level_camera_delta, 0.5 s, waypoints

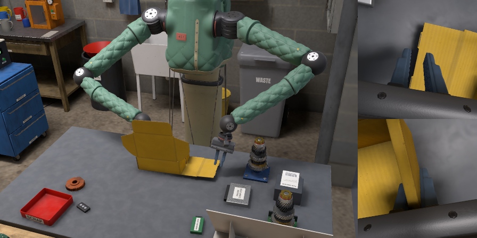R -242 1190 1601, -4 95 -32, -95 6 31, 9. L 151 1136 1474, -24 93 -26, -94 -15 32, 20. Base. Camera 2032, -2 51 86, 100 4 0

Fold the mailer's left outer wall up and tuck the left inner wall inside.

R500502500499500498491 L502545495503500509500 B500500500
